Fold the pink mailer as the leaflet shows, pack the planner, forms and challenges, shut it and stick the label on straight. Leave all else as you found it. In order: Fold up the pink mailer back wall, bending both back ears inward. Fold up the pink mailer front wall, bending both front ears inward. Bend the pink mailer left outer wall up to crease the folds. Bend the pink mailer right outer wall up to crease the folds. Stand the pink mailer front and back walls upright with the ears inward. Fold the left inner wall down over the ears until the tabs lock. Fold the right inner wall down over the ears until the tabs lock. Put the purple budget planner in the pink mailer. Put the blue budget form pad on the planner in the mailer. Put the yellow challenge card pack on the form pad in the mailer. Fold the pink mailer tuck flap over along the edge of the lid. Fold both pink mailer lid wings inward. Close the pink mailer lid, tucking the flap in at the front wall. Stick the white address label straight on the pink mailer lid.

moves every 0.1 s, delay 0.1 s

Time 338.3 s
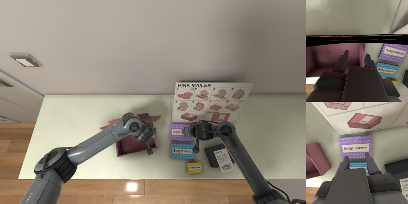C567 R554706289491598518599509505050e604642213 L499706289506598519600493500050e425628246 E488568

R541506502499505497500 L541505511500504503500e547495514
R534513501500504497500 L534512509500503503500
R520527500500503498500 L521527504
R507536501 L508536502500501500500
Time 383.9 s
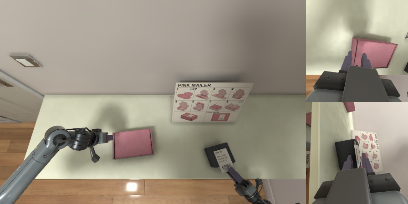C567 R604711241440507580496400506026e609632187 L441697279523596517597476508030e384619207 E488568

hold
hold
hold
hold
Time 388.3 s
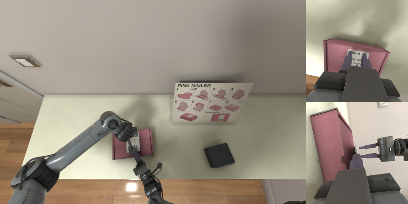C567 R474707265450506587497400506000e562646195 L471709287498599514599500512030e410627237 E488568

L501516499
R500500500 L500508500
hold
L499505500
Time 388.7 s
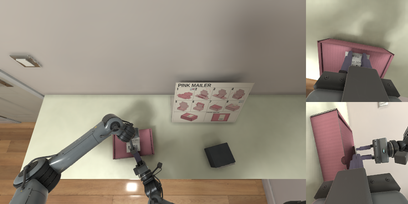C567 R475707265451507587497400506000e562646195 L471712286499599513599499512030e410628237 E488568

R499499498500499499500 L499505500501500501500
hold
hold
R500500500500500500500
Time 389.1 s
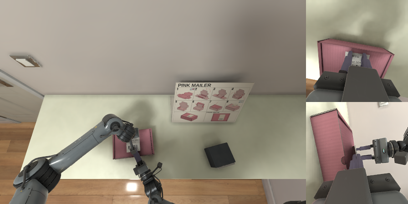C567 R474707265451507587497400506000e562646195 L471712286499599514599500511030e410628237 E488568

hold
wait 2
R500500499500500499510
hold
hold
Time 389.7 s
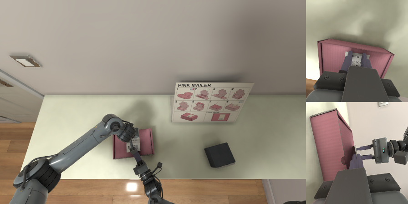C567 R474707265451507587498400507000e562646195 L471712286499599514599500511030e410628237 E488568

hold
R501500499
R506499489
R513498476500499499520
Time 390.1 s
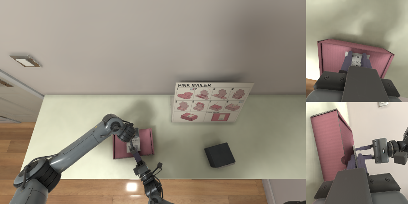C567 R475707265451507587497400506010e562646195 L471712287499599514599500511030e410628237 E488568

R517497476 L498498499
R514494488 L499490495
R511493498 L501489486
R511493499 L503495473
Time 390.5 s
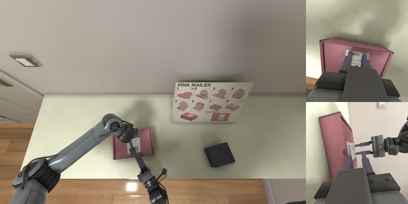C567 R481705257450508586496400507030e571645190 L471709284498599514599500512030e409628235 E488568

R512493497 L503507474
R512494497 L501515489
R512494499 L500513499
R512493499 L500504500
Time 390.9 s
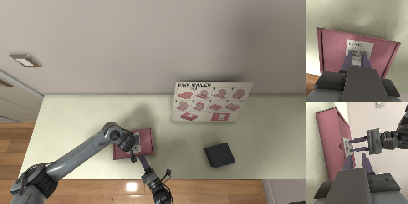C567 R487702256450508586496400507030e578644189 L472712277498599514599500512030e408630231 E488568

R512494498 L500497498
R512494498 L500489496
R511493498 L502488485
R511493498 L504496472e495502490
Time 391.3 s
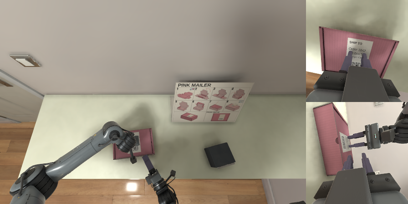C567 R491699256450508586496400507030e582643188 L472709276498599514599500512030e407630231 E488568

R512494497 L503508475
R512494497 L500516490
R511493499 L499513499
R511493499
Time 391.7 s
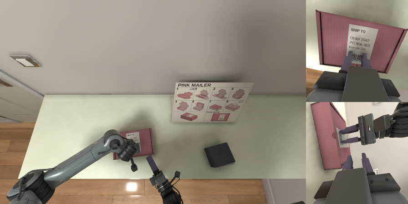C567 R497696255450508586496400507030e590641187 L473713268498599514599500512030e406631227 E488568

R508496499
hold
hold
R507497499500500500520 L496487498500500499520
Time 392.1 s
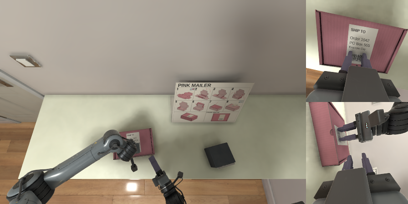C567 R499695254450507586496400507030e592640187 L473713268499599514599500512030e406631227 E488568

R513494499 L489472496500500498500
R515492499 L477470494501501496500
R515493500 L466478490501501493500
R515493499 L459482487500501492500
